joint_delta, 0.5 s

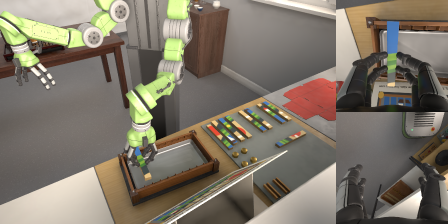R joints 35 -41 89 69 108 162 -17, 349 -386 235, 0 0 -100, 0 100 0, 126, tips 18 -74 147, 18 74 147, -18 74 147, -18 -74 147. L joints -1 9 16 83 137 131 84, 532 167 100, 7 -9 -99, -63 77 -12, 17, tips 18 16 146, 18 -17 146, -18 -17 146, -18 16 146. Torso joints 743. Base. Camera 1009 426 721, -75 -24 -61, -28 96 -3

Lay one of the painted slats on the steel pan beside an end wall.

R501499501500500500499500 L478546466457546433559485t500493497i500511496m500511496r500489496 B500500500
